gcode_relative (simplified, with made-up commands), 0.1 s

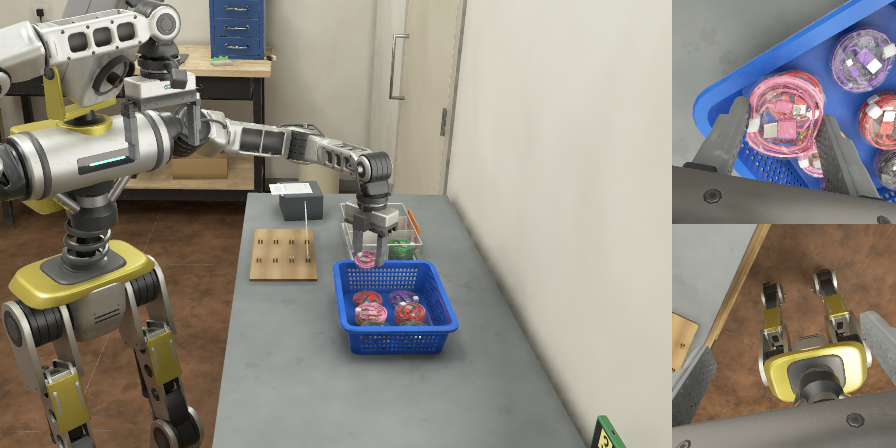R 279 22 419, 0 0 -100, 0 -100 0, 110. L 405 441 107, 0 0 -100, 100 7 0, 50. Base. Camera 1290 -627 805, -62 67 -41, 72 69 4

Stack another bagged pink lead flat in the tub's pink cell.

T2 G91 G1 X-16.7 Y16.7 Z0.4 A0.0 B0.0 C0.0 S50.1
